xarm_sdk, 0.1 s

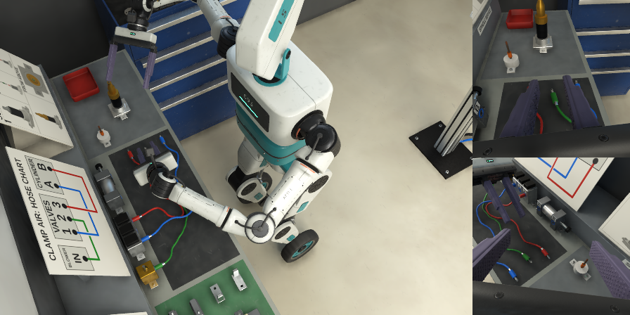R 410 -325 271, 62 52 -59, 64 -77 0, 120. L 465 -141 141, -14 -86 -49, -99 9 12, 36. Base. Camera 651 733 1463, -27 -44 -86, -83 56 -2
right.set_servo_cartesian([410.3, -324.6, 270.8, -179.5, -54.2, 39.7])
right.set_gripper_position(799)
left.set_servo_cartesian([465.1, -140.5, 141.1, 166.0, -59.5, -83.3])
left.set_gripper_position(241)
base.move(0.0, 0.0, 0.0)

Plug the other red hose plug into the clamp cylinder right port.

right.set_servo_cartesian([410.3, -324.6, 270.7, -179.5, -54.2, 39.7])
left.set_servo_cartesian([489.3, -155.6, 101.5, 173.9, -55.2, -90.4])
base.move(0.1, 0.0, 0.0)
